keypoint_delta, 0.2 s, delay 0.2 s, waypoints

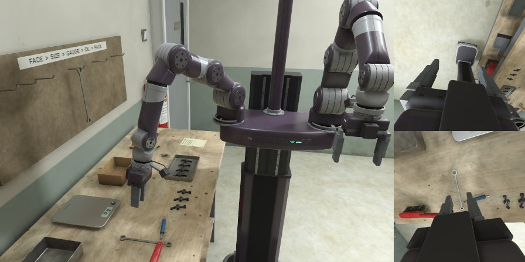R -205 594 792, -16 98 -12, 19 15 97, 36. L 438 369 678, 0 100 0, -98 0 18, 94. Camera 743, 0 39 92, 100 0 0

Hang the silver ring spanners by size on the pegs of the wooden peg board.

R499582447533512526538497526 L500500500500500499500500499
